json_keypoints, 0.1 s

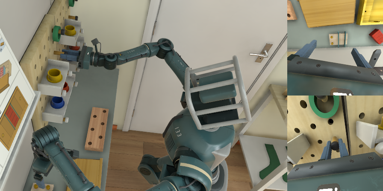R 700 -132 368, 97 26 1, 26 -97 0, 22. L 510 328 244, 0 0 -100, 0 100 0, 110. Base. Camera 228 693 1133, 6 -69 -72, -94 -28 18
{"right": {"points": [584.5, -163.4, 367.8, 694.9, -111.7, 368.5, 705.9, -152.7, 368.3]}, "left": {"points": [509.9, 328.2, 363.7, 510.0, 393.2, 243.7, 510.1, 263.2, 243.7]}, "base": [0.0, 0.0, 0.000]}

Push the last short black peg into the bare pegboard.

{"right": {"points": [596.2, -160.4, 366.0, 709.3, -118.9, 366.5, 714.8, -139.5, 366.4]}, "left": {"points": [510.8, 328.4, 363.0, 510.8, 393.3, 243.0, 510.8, 263.3, 243.1]}}
